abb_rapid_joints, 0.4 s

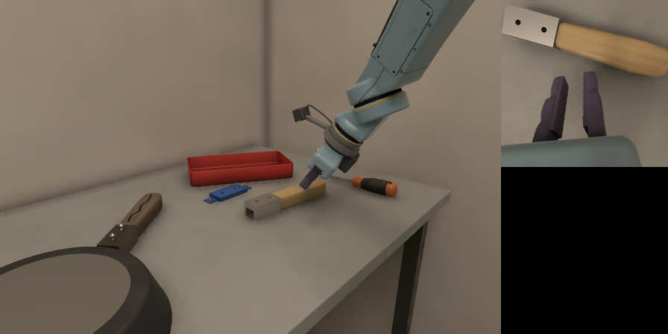R joints 44 22 7 118 -113 -33 -101, 500 -243 70, 56 12 -82, 33 -94 9, 18. Torso joints 430. Camera 140 272 293, 68 -67 -31, -70 -71 -1
MoveAbsJ [44.4,22.5,7.0,118.1,-113.3,-32.8,-101.1], vmax, fine, tool0;
g_MoveTo 18.4;
Set_torso [430.4];

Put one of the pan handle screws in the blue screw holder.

MoveAbsJ [30.6,19.4,8.3,122.1,-115.8,-22.2,-92.2], vmax, fine, tool0;
